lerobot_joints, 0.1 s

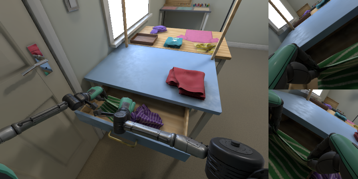R joints 59 -6 -91 69 -9 -67 101, 527 196 741, 35 20 -91, 93 -2 36, 0, tips 15 41 125, 20 52 126, 4 50 126, -13 47 122, -28 49 110. L joints 21 60 -34 91 43 -14 22, 576 335 737, 36 -14 -92, -91 16 -38, 0, tips 16 -41 125, 21 -53 126, 4 -49 126, -12 -47 122, -28 -49 109. Torso joints 223. Base. Head 14 36. Camera 150 22 1277, 69 20 -69, 24 -97 -4
{"right_j1.pos": 59.3, "right_j2.pos": -5.5, "right_j3.pos": -91.0, "right_j4.pos": 69.3, "right_j5.pos": -8.6, "right_j6.pos": -66.8, "right_j7.pos": 101.3, "right_grip.pos": 0, "right_thumb_x.pos": 14.8, "right_thumb_y.pos": 41.3, "right_thumb_z.pos": 124.7, "right_index_x.pos": 20.2, "right_index_y.pos": 51.8, "right_index_z.pos": 126.0, "right_middle_x.pos": 3.8, "right_middle_y.pos": 49.7, "right_middle_z.pos": 126.4, "right_ring_x.pos": -12.6, "right_ring_y.pos": 46.9, "right_ring_z.pos": 122.1, "right_little_x.pos": -27.9, "right_little_y.pos": 49.3, "right_little_z.pos": 109.7, "left_j1.pos": 20.9, "left_j2.pos": 59.6, "left_j3.pos": -34.1, "left_j4.pos": 90.9, "left_j5.pos": 43.2, "left_j6.pos": -14.3, "left_j7.pos": 21.5, "left_grip.pos": 0, "left_thumb_x.pos": 15.5, "left_thumb_y.pos": -40.6, "left_thumb_z.pos": 125.2, "left_index_x.pos": 21.0, "left_index_y.pos": -53.1, "left_index_z.pos": 126.4, "left_middle_x.pos": 4.0, "left_middle_y.pos": -48.7, "left_middle_z.pos": 125.8, "left_ring_x.pos": -12.4, "left_ring_y.pos": -46.6, "left_ring_z.pos": 122.0, "left_little_x.pos": -28.1, "left_little_y.pos": -48.9, "left_little_z.pos": 109.0, "t1.pos": 222.6, "forward.pos": 0.0, "left.pos": 0.0, "turn_left.pos": 0.0, "pan.pos": 14.2, "tilt.pos": 35.6}

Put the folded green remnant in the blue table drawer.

{"right_j1.pos": 58.2, "right_j2.pos": -6.3, "right_j3.pos": -91.1, "right_j4.pos": 68.4, "right_j5.pos": -8.5, "right_j6.pos": -67.3, "right_j7.pos": 101.4, "right_grip.pos": 0, "right_thumb_x.pos": 16.9, "right_thumb_y.pos": 63.2, "right_thumb_z.pos": 115.3, "right_index_x.pos": 19.5, "right_index_y.pos": 37.4, "right_index_z.pos": 120.0, "right_middle_x.pos": 4.7, "right_middle_y.pos": 42.2, "right_middle_z.pos": 122.9, "right_ring_x.pos": -12.6, "right_ring_y.pos": 46.8, "right_ring_z.pos": 122.1, "right_little_x.pos": -27.9, "right_little_y.pos": 49.9, "right_little_z.pos": 109.6, "left_j1.pos": 19.8, "left_j2.pos": 59.8, "left_j3.pos": -34.0, "left_j4.pos": 91.2, "left_j5.pos": 42.6, "left_j6.pos": -14.7, "left_j7.pos": 21.6, "left_grip.pos": 0, "left_thumb_x.pos": 17.6, "left_thumb_y.pos": -64.5, "left_thumb_z.pos": 114.9, "left_index_x.pos": 19.6, "left_index_y.pos": -37.8, "left_index_z.pos": 120.4, "left_middle_x.pos": 4.7, "left_middle_y.pos": -42.0, "left_middle_z.pos": 122.2, "left_ring_x.pos": -12.4, "left_ring_y.pos": -46.5, "left_ring_z.pos": 122.0, "left_little_x.pos": -28.0, "left_little_y.pos": -48.9, "left_little_z.pos": 109.0, "t1.pos": 222.6, "forward.pos": -0.1, "left.pos": 0.0, "turn_left.pos": 0.0, "pan.pos": 14.2, "tilt.pos": 35.6}
